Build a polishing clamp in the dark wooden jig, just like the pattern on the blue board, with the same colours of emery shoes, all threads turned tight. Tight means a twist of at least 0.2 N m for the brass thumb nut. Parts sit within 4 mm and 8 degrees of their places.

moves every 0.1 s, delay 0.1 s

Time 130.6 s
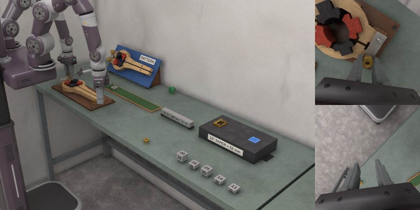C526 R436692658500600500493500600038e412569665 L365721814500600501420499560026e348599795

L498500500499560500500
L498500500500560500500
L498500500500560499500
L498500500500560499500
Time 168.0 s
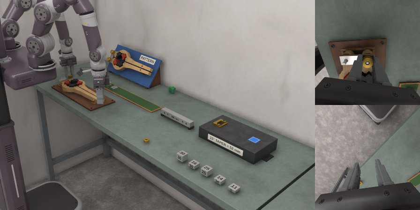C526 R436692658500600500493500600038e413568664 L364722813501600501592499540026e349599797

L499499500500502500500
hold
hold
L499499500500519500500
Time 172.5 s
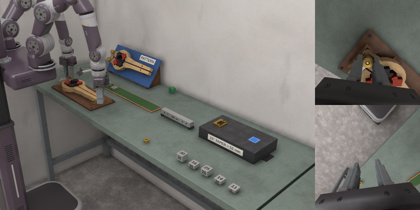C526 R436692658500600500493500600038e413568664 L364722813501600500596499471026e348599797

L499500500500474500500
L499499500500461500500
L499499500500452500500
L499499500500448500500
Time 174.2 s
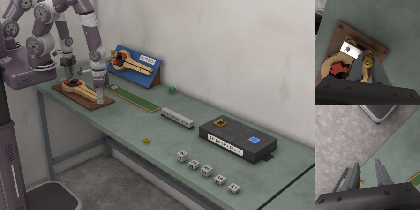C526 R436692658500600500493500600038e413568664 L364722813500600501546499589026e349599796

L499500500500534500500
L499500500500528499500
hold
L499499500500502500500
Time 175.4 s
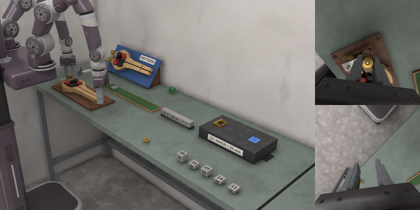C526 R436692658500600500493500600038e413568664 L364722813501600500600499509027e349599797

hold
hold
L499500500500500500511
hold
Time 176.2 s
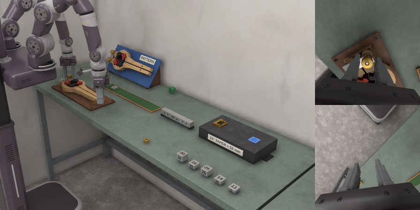C526 R436692658500600500493500600038e413568664 L364722813500600500600500505037e349599797

L499499500500463500500
L498499500501455500500
L498499500501453500500
L499499500500452500500
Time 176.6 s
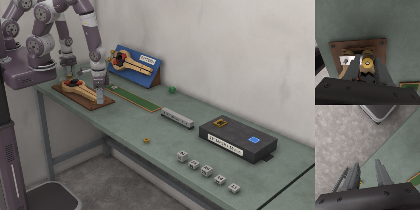C526 R436692658500600500493500600038e413568664 L364722813500600501584499555037e349599797

L499500500500456500500
L499500500500473500500
L499499500500490500500
L499499500
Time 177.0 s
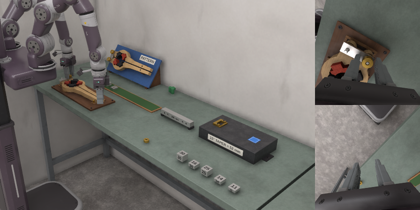C526 R436692658500600500493500600038e413568664 L364722813500600501546499589037e349599797

hold
hold
hold
L499499499500500500463
hold
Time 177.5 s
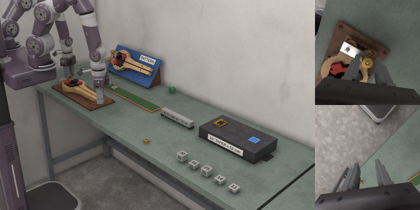C526 R436692658500600500493500600038e413568664 L364722813500600501546499589034e349599797

hold
hold
L499499500500510500500
L499499500500529500500
L499499500500543500500
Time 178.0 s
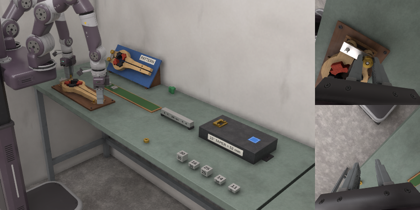C526 R436692658500600500493500600038e413568664 L364722813500600501550499587026e349599797

L499500500500548499500
L499500500499537499500
L499499500500519500500
L499499500500506500500
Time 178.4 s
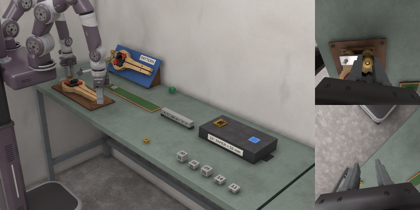C526 R436692658500600500493500600038e413568664 L364722813501600501590499543026e349599797

hold
hold
hold
L499499500500519500500
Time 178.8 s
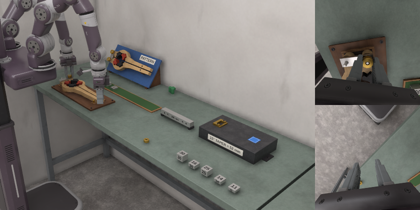C526 R436692658500600500493500600038e413568664 L364722813501600501592499538026e349599797

L499499500500539500500
L499499500500548499500
L499499499499545499500
L499500500500528500500
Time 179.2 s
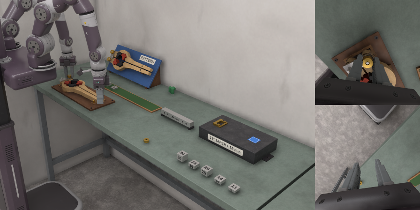C526 R436692658500600500493500600038e413568664 L364722813501600500600499495026e349599797

L499500500500511500500
hold
hold
R499499500500500500506 L499500500500500500518
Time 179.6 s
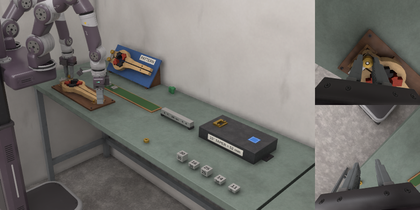C526 R436692658500600500493500600038e413568664 L364722813500600500596500470026e349599797

hold
hold
L499499499
R500500499 L498497499
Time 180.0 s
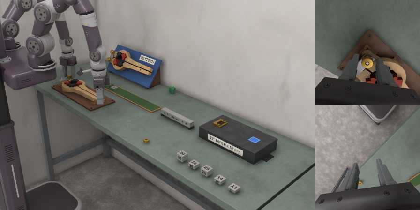C526 R436692658500600500493500600044e413568665 L364722813500600500596500470044e349599797

R509503496 L496488500500497500500
R521508492 L491477501500492500500
R536513487 L478471502500480500500
R546516484 L464470502500468501500
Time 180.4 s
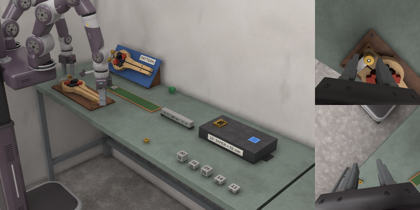C526 R440693657500600500493500600044e416571663 L363718813500600500597500475044e347595796

R552518482 L454473503500459501500
R556520481 L449477504500454501500
R557521481 L447480504500451501500
R557521482 L447480504499451501500
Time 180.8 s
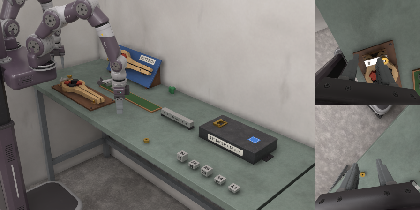C526 R462702649499600500493500600044e428584659 L345706815501600501595499530044e333583796

R551524483 L447480504499452501500
R543527485 L447480503500452501500
R529530490499499498500 L450482503500455501500
R517532494 L454483503500459501500
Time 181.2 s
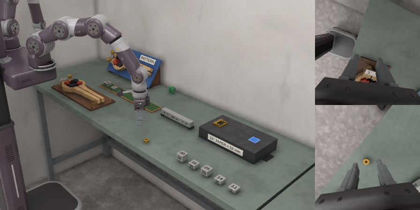C526 R485714642499600501493499600044e440609655 L321697817501600500545499589044e313573795

R508529498 L464487503499468501500
R504524499 L474491502499478501500
R501514500 L486496502500488501500
R500505500500500499500 L494499501
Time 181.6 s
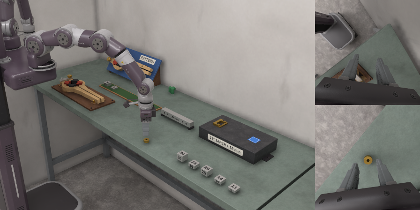C526 R489725641499600500492500600044e442618655 L308692818501600500507500600044e306570793

hold
hold
hold
hold
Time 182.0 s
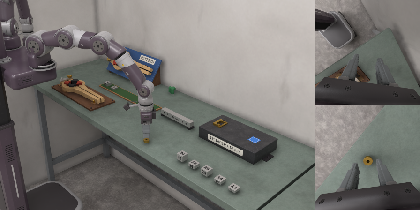C526 R489726641500600500492500600044e442620655 L307692818500600500504500600044e305570793

hold
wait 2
R499508501
R500517501
R500521500
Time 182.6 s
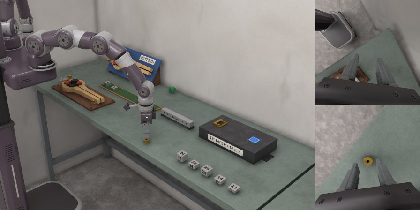C526 R489728641500600500492500600044e442621655 L307692818500600500504500600044e305570793

R500519500
R499511500
hold
hold
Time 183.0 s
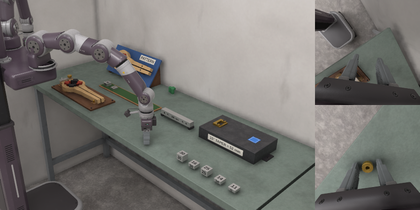C526 R489736641500600500492500600044e442629655 L307692818500600500504500600044e305570793

hold
R499499500
hold
R499499500500500500460
R499498500500500500460
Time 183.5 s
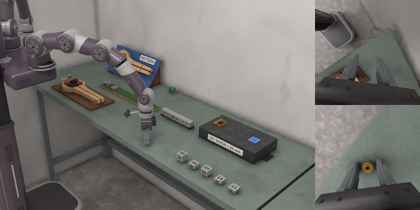C526 R489736641500600500492500600044e442629655 L307692818500600500504500600044e305570793

R499498500500500500468
hold
R499492500
R499479500
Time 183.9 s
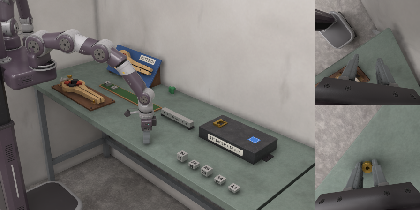C526 R489735641500600500492500600026e442628655 L307692818500600500504500600044e305570793

R498466501
R496457502500498500500
R490457510500492500500
R480464522500483501500
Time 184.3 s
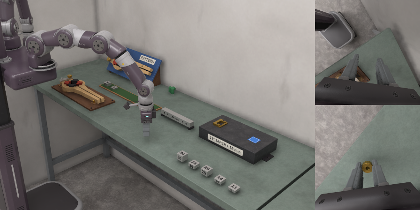C526 R489721642501600500489500599026e441611656 L307692818500600500504500600044e306570793

R469475535500473501500
R461486545501465501500
R456495550501461501500
R455498552501459501500 L499500500
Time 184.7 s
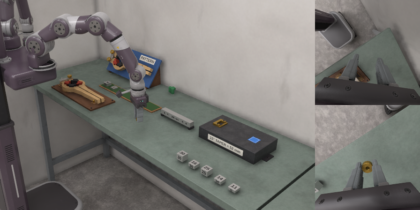C526 R478713654501600499456501590026e437598663 L307692818500600500504500600044e306570793

R455499553501458501500
R454500553501458501500
R454500552500458501500
R455499551500459501500
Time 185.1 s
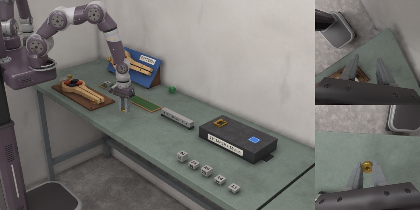C526 R460712677501600500413501549026e433590677 L307692818500600500504500600044e306570793

R455499552501459501500
R455500552501458501500
R455500551501458501500
R455500551501459501500
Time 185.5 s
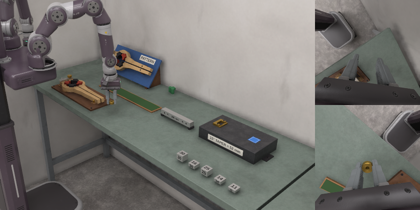C526 R441712699501600499400501491026e427586695 L307692818500600500504500600044e306570793

R455500551501459501500
R454500551500458500500
R454500550500458500500
R454501549501459500500
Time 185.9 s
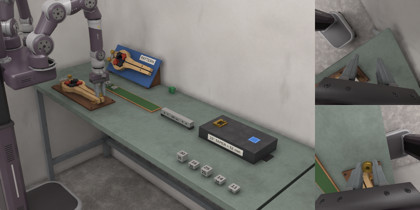C526 R423712721500600500423500436026e414585715 L307692818500600500504500600044e306570793

R453502549501459501500
R454502550501459501500
R454503549500458501500
R454502548500458501500
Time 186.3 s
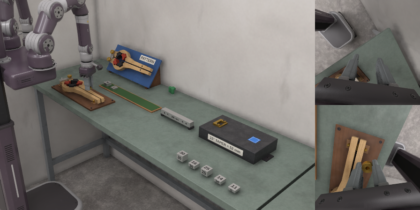C526 R405712744501600499473500404026e398586733 L307692818500600500504500600044e306570793

R455501550501458501500
R455500551501459501500
R456500551501459501500
R456500551501459501500
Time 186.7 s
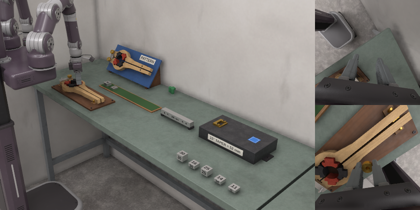C526 R386712765501600499532499405026e381589744 L307692818500600500504500600044e306570793

R456500551500459502500
R456499552500458501500
R458499550501460501500
R460501547501462501500
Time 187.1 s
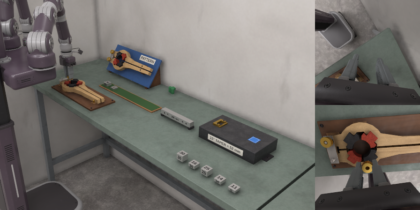C526 R368712787501600499580499441026e367596750 L307692818500600500504500600044e306570793

R467505537501470501500
R478511524501480501500
R489512512501489501500
R496507504
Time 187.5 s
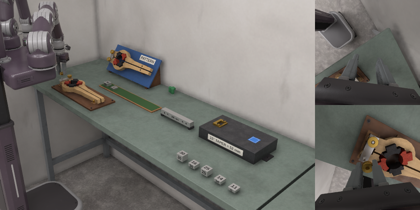C526 R353716804500600499598500482026e359609755 L307692818500600500504500600044e306570793

hold
hold
hold
hold
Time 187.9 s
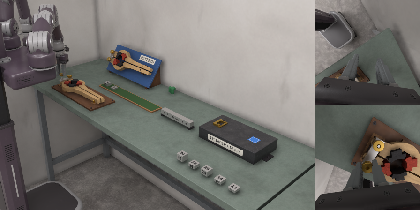C526 R353717804500600500599500484026e358610755 L307692818500600500504500600044e306570793

hold
R501499498
hold
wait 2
R500504498
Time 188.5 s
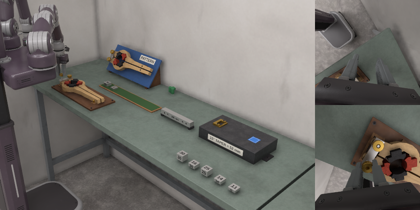C526 R353717804500600500599500484026e359610755 L307692818500600500504500600044e306570793

R500508498501500500500
R500510498
R500509498
hold
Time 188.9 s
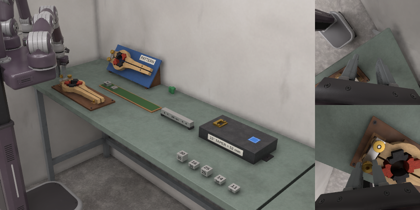C526 R353720804500600500599500484026e359612756 L307692818500600500504500600044e306570793

R500501499
hold
hold
R501499499500524500500
R501499499500549500500
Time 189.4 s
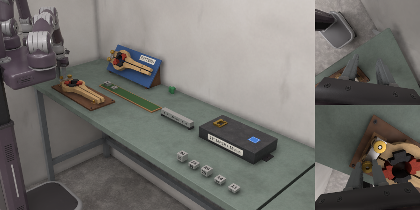C526 R353721804500600501599500484026e359613756 L307692818500600500504500600044e306570793

R501499499501559499500
R501499499501560499500
R501499498500560499500
R501499498500560499500
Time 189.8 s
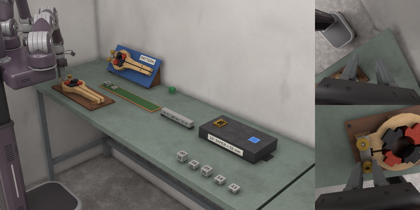C526 R353721804500600501558500419026e358613756 L307692818500600500504500600044e306570793

R501499498500559499500
R501499498500560499500
R501499498500560499500
R501499498500560499500
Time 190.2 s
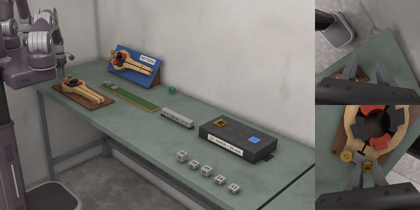C526 R353722804501600500474500403026e358614756 L307692818500600500504500600044e306570793

R501499498501560499500
R501499498501560499500
R500499498500560499500
R500499498500560499500
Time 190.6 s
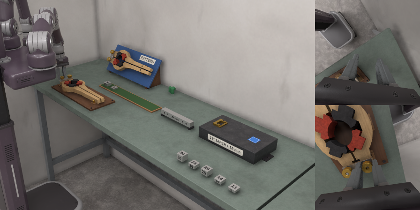C526 R353722804500600500409500459026e358614756 L307692818500600500504500600044e306570793

R500499498501560499500
R500499498501560499500
R500499498500560499500
R500499498500560500500
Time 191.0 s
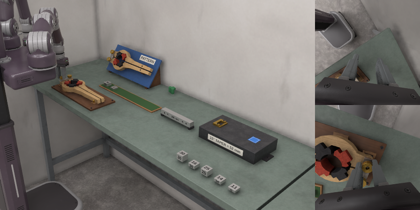C526 R353722804500600499416500554026e359614756 L307692818500600500504500600044e306570793

R500499498500560499500
R500499499500560499500
R500499499500560499500
R500499499500560500500
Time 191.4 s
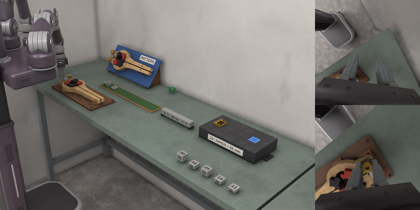C526 R353722804499600499477500597026e359614756 L307692818500600500504500600044e306570793

R500499499501560499500
R500499499500559499500
R500499499501559499500
R501499499501556499500
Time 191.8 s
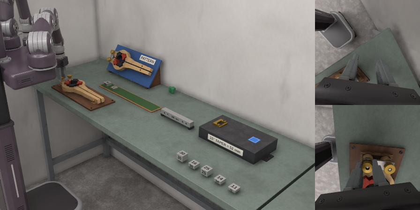C526 R353722804499600500561501579026e359614756 L307692818500600500504500600044e306570793

R501499499501536500500
hold
hold
R500499499500500500500
